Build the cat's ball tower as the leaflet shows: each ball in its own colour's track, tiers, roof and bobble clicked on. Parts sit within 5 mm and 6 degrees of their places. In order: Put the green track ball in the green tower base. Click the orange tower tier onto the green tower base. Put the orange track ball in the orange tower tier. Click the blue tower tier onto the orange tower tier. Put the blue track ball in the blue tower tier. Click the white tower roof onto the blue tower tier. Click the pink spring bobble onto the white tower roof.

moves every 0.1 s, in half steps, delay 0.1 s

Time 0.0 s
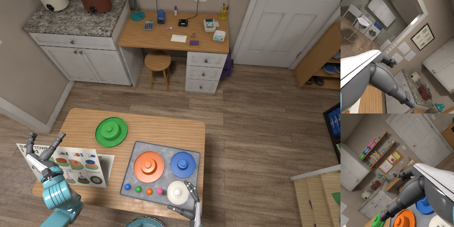C562 R501702259421500561561497579096t515488623i521606624m504606625e506727144 L379646306502501600600498498096t515512623i521394624m504394625e380713245

hold
B500498501
B499493504
B499486508
B499478512
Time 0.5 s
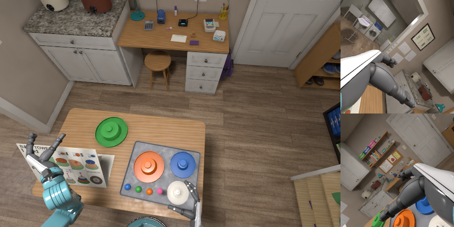C562 R502702259421500561561497579096t515488623i521606624m504606625e508727144 L380646305502501600600498498096t515512623i521394624m504394625e381713244

B498471515
B497464519
B497458523
B497453526
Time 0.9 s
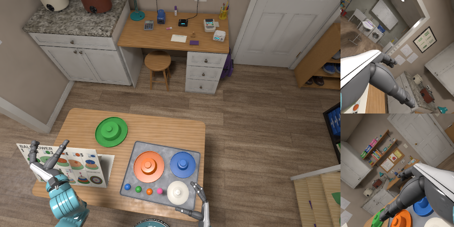C562 R510702257418500557557497582096t515488623i521606624m504606625e520727143 L386646297497501600600498504096t515512623i521394624m504394625e389713237

B497448528
B497443531
B497439534
B497436536
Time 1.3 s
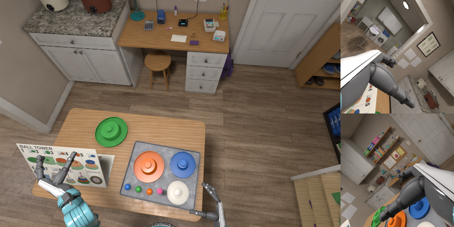C562 R524702256413500549549497587096t515488623i521606624m504606625e543727143 L397646284488501599599498512096t515512623i521394624m504394625e404713225

B497433537
B497431537
B497429538
B497428539
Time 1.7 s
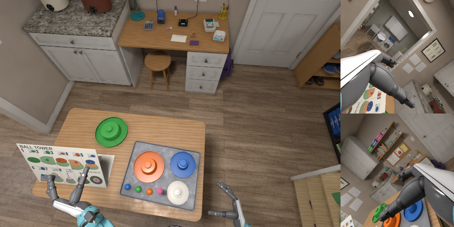C562 R542702256408500539539497592096t515488623i521606624m504606625e573727146 L412646269476501597597498524096t515512623i521394624m504394625e426713212

B497429539
B497430539
B496431538
B496434536
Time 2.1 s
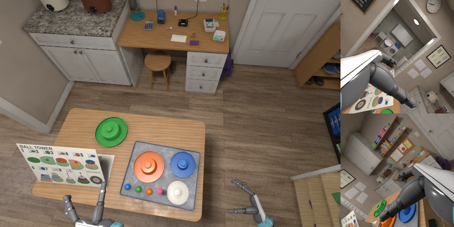C562 R560702258404500527527497596096t515488623i521606624m504606625e604727153 L430646256465501594594498535096t515512623i521394624m504394625e450713201

B497437534
B497440533
B497444531
B497450528
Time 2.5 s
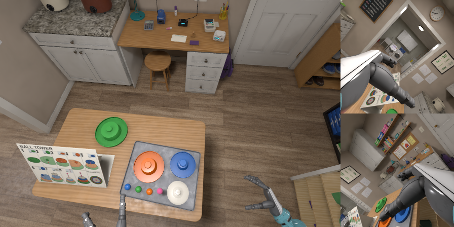C562 R576702262402500517517497598096t515488623i521606624m504606625e632727162 L447646246455501589589498545096t515512623i521394624m504394625e473713193

B497455524
B498461521
B498467518
B498474515
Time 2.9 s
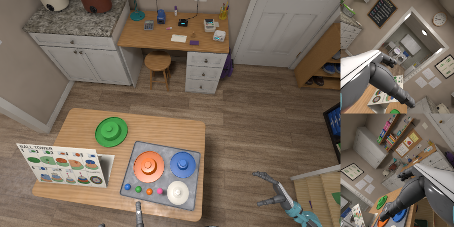C562 R587702266401500510510497599096t515488623i521606624m504606625e651727170 L459646241449501586586498551096t515512623i521394624m504394625e490713190

B498481511
B499488507
hold
B501498501
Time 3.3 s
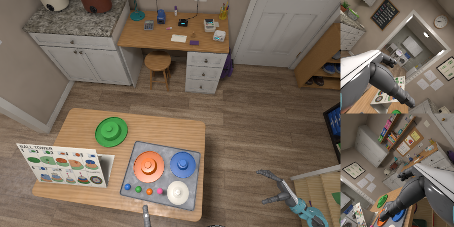C562 R591702267400500507507497600096t515488623i521606624m504606625e659727174 L464646238446501584584498554096t515512623i521394624m504394625e498713188

B503496502
B506492505
B508488507
B510484509
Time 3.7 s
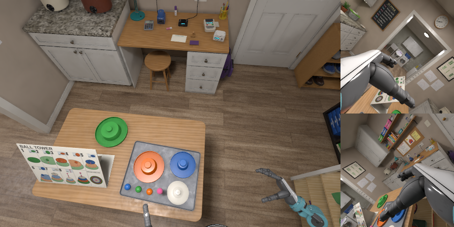C562 R591702269400500507507497600096t515488623i521606624m504606625e660727177 L464646239446501584584498554096t515512623i521394624m504394625e499713189

B512481512
B515478514
B517475515
B519472517
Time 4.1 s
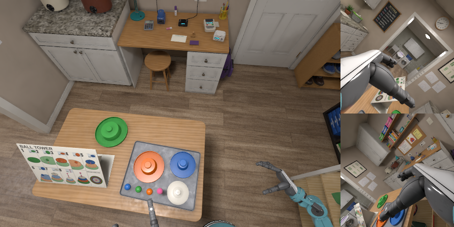C562 R594702278400500503503497600096t515488623i521606624m504606625e665727187 L468646243443501582582498557096t515512623i521394624m504394625e504713194

B521470520
B523467521
B525464523
B527461525
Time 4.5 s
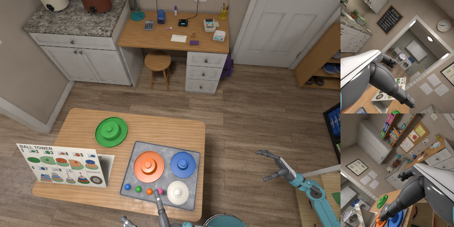C562 R597702291400500496496497600096t515488623i521606624m504606625e674727204 L473646249438501578578498562096t515512623i521394624m504394625e512713202

B529458526
B531456527
B533454529
B535452531
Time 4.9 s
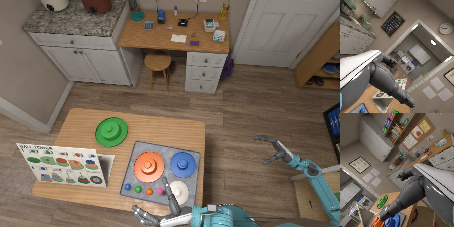C562 R600702310401500488488497599096t515488623i521606624m504606625e683727228 L480646258432501573573498568096t515512623i521394624m504394625e522713213

B536450532
B537448533
B538446534
B539444535
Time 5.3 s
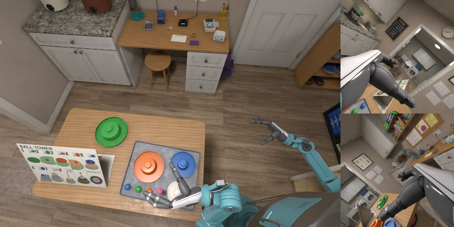C562 R601702333402500478479497598096t515488623i521606624m504606625e692727259 L487646269425501566566498575096t515512623i521394624m504394625e533713228

B540443536
B542442537
B543442538
B543441538
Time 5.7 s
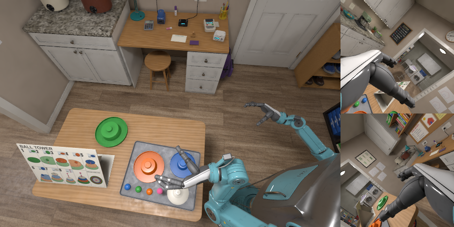C562 R599702358405500468468497595096t515488623i521606624m504606625e698727295 L494646282418501557557498582096t515512623i521394624m504394625e544713247

B543440538
B543439539
B544439539
B544439539
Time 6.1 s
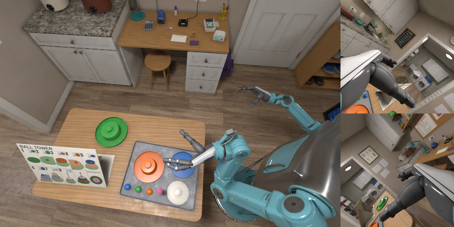C562 R595702385410500457457497590096t515488623i521606624m504606625e700727333 L499646297412501547547498588096t515512623i521394624m504394625e553713267

B544439539
B543439539
B543440538
B543441538
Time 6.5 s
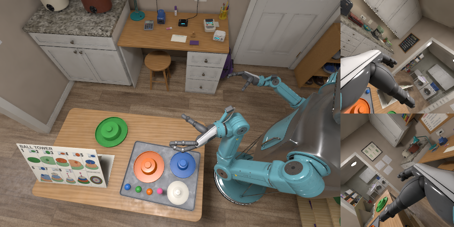C562 R587702411416500446446497584096t515488623i521606624m504606625e698727373 L502646312407501536536498593096t515512623i521394624m504394625e559713289

B542441537
B541442537
B540443536
B540445535
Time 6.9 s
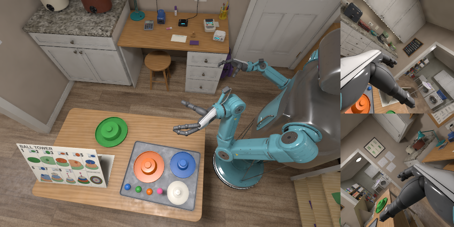C562 R577702435422500437437497578096t515488623i521606624m504606625e691727410 L504646327403501525525498597096t515512623i521394624m504394625e563713311

B539447534
B537448533
B535450532
B534452531
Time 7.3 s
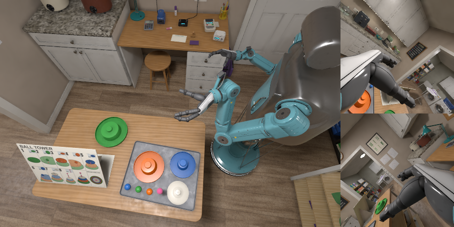C562 R565702456429500429429497571096t515488623i521606624m504606625e681727443 L504646341401501515515498599096t515512623i521394624m504394625e564713332

B532454529
B530456527
B529459526
B527462525
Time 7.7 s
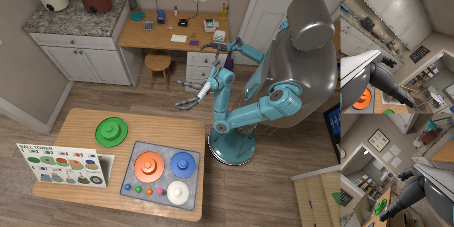C562 R554702473436500423423497564096t515488623i521606624m504606625e670727470 L503646353400501506506498600096t515512623i521394624m504394625e564713349

B525464523
B523467521
B521470519
B519473517
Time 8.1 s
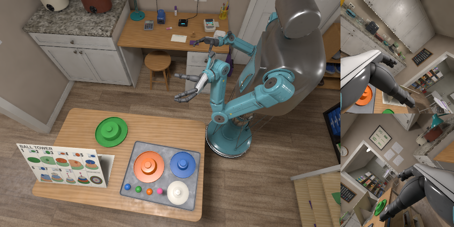C562 R544702484441500419419497559096t515488623i521606624m504606625e660727491 L501646361400501499499498600096t515512623i521394624m504394625e562713362

B517475515
B514479513
B512482511
B510486509
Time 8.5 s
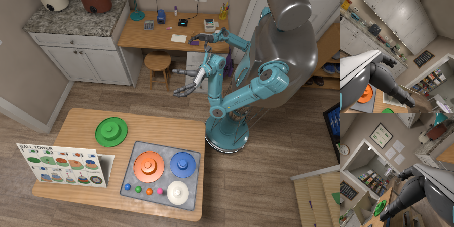C562 R537702492445500417417497555096t515488623i521606624m504606625e652727505 L500646367400501495495498600096t515512623i521394624m504394625e560713371

B507489507
B505492505
hold
B502499501
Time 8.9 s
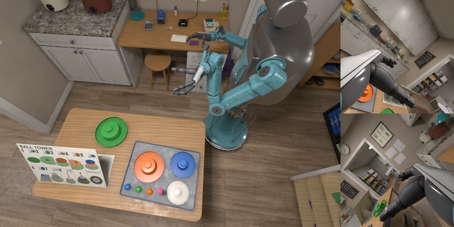C562 R534702495446500416416497554096t515488623i521606624m504606625e648727511 L499646369400501493493498600096t515512623i521394624m504394625e560713376

B507498502
B516496505
B526494509
B534493512
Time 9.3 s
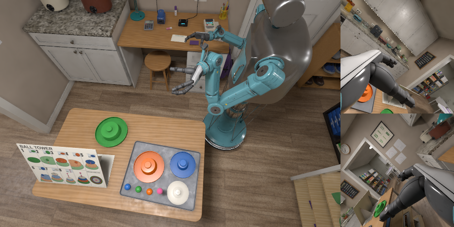C562 R530702496447500415415496553096t515488623i521606624m504606625e645727513 L496646370400501492492498600096t515512623i521394624m504394625e557713377

B542491514
B548490516
B554488518
B559487520
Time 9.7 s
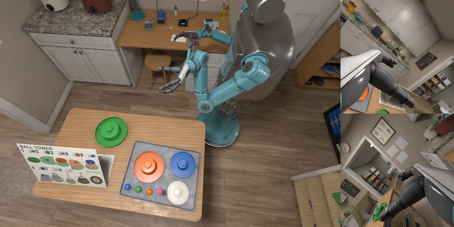C562 R509702499451500413413497549096t515488623i521606624m504606625e625727521 L481646372401501487487498599096t515512623i521394624m504394625e543713381

B563487522
B566487523
B567487523
B567486523
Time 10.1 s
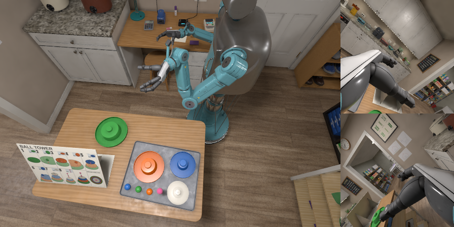C562 R478702502457500410410497543096t515488623i521606624m504606625e594727531 L459646373402501481481498598096t515512623i521394624m504394625e521713387

B566486522
B564487522
B561488521
B556488519
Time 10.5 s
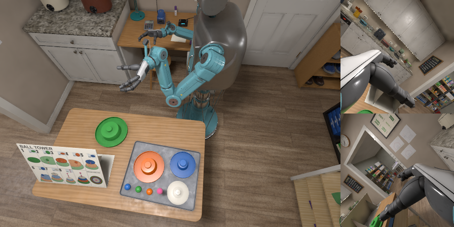C562 R446702504463500407407497537096t515488623i521606624m504606625e560727540 L436646374403501474474498597096t515512623i521394624m504394625e497713391

B551489517
B544491515
B537492513
B529494510
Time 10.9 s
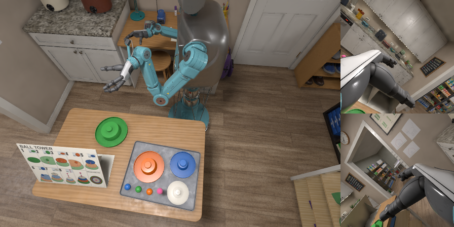C562 R423702503468500405405497532096t515488623i521606624m504606625e533727546 L419646373405502469469498595096t515512623i521394624m504394625e478713393

B520496507
B511497504
hold
hold
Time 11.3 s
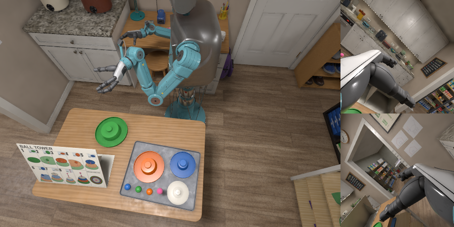C562 R415702502470500405405497530096t515488623i521606624m504606625e521727547 L413646372406502467467498594096t515512623i521394624m504394625e471713394

hold
hold
hold
hold
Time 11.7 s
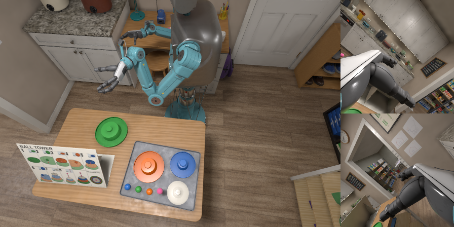C562 R415702502470500405405497530096t515488623i521606624m504606625e521727548 L414646372405501467467498595096t515512623i521394624m504394625e471713394

hold
R500504500e500500510 L500504500
R500516500e497504531 L497516500e498516501
R500532500e496514549 L498530501e496530501
